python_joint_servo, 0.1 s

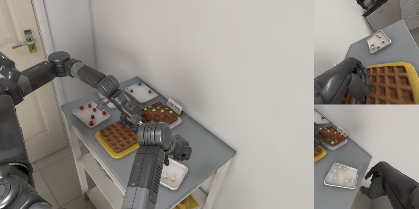R joints 111 66 -82 111 -98 77 -144, 492 -282 173, 0 0 -100, 98 18 0, 12, tips 15 27 125, 15 66 126, 6 44 74, -10 40 66, -22 39 60. L joints 94 33 -86 105 75 -57 24, 497 7 54, 3 -2 -100, -62 79 -4, 2, tips 18 -34 106, 18 -59 108, 7 -43 70, -10 -40 62, -22 -40 56. Torso joints 235. Base. Camera 145 -672 827, 44 63 -63, 85 -53 6
right.servo_j([1.929, 1.150, -1.440, 1.936, -1.707, 1.352, -2.506])
right.gripper.move(0.012)
right.move_thumb(0.015, 0.027, 0.125)
right.move_index(0.015, 0.066, 0.126)
right.move_middle(0.006, 0.044, 0.074)
right.move_ring(-0.010, 0.040, 0.066)
right.move_little(-0.022, 0.039, 0.060)
left.servo_j([1.647, 0.573, -1.505, 1.825, 1.306, -0.994, 0.415])
left.gripper.move(0.002)
left.move_thumb(0.018, -0.034, 0.106)
left.move_index(0.018, -0.059, 0.108)
left.move_middle(0.007, -0.043, 0.070)
left.move_ring(-0.010, -0.040, 0.062)
left.move_little(-0.022, -0.040, 0.056)
torso.move(0.235)
base.move(0.000, 0.000, 0.000)

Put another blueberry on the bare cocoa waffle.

right.move_thumb(0.015, 0.028, 0.124)
right.move_little(-0.021, 0.039, 0.060)
left.servo_j([1.632, 0.506, -1.519, 1.882, 1.208, -1.017, 0.561])
left.gripper.move(0.000)
left.move_thumb(0.018, -0.035, 0.106)
left.move_index(0.018, -0.058, 0.107)
left.move_ring(-0.011, -0.041, 0.062)
left.move_little(-0.021, -0.040, 0.055)
